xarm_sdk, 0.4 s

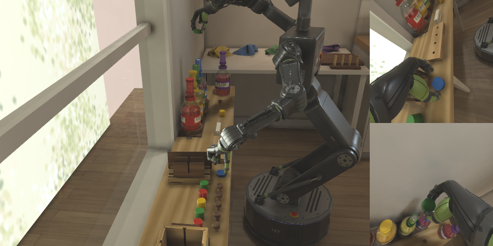R 522 146 482, 22 15 -96, 94 -28 17, 35, tips 15 19 124, 24 69 125, 6 69 125, -10 43 56, -22 41 51. L 166 665 42, 1 -1 -100, -77 64 -1, 61, tips 15 -8 124, 23 -85 125, 7 -85 125, -10 -40 66, -21 -39 59. Base. Camera -291 1777 825, 44 -79 -44, -88 -47 -4
right.set_servo_cartesian([521.8, 145.5, 481.5, 169.8, -11.7, 75.3])
right.set_gripper_position(308)
right.move_thumb(14.8, 19.4, 124.4)
right.move_index(23.6, 69.1, 125.5)
right.move_middle(6.4, 69.4, 124.9)
right.move_ring(-9.7, 42.9, 55.9)
right.move_little(-21.8, 41.4, 50.9)
left.set_servo_cartesian([166.2, 665.4, 41.7, -179.4, 0.1, -130.0])
left.set_gripper_position(544)
left.move_thumb(14.8, -8.4, 124.2)
left.move_index(23.2, -84.9, 125.2)
left.move_middle(6.6, -84.8, 125.2)
left.move_ring(-10.1, -40.3, 65.6)
left.move_little(-21.2, -39.1, 59.2)
base.move(0.0, 0.0, 0.0)

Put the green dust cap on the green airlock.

right.set_servo_cartesian([528.6, 149.3, 379.6, 169.1, -11.1, 79.5])
right.set_gripper_position(180)
right.move_thumb(16.3, 38.2, 120.4)
right.move_index(22.1, 58.7, 122.8)
right.move_middle(6.3, 61.1, 122.1)
right.move_ring(-9.8, 43.1, 55.7)
right.move_little(-21.4, 41.4, 50.9)
left.set_servo_cartesian([166.1, 665.6, 41.6, -179.4, 0.1, -130.0])
left.set_gripper_position(548)
left.move_thumb(14.9, -8.3, 124.2)
left.move_middle(6.9, -85.4, 125.5)
left.move_ring(-10.2, -40.3, 65.7)
left.move_little(-20.9, -39.1, 59.2)
base.move(-0.1, 0.0, 0.0)
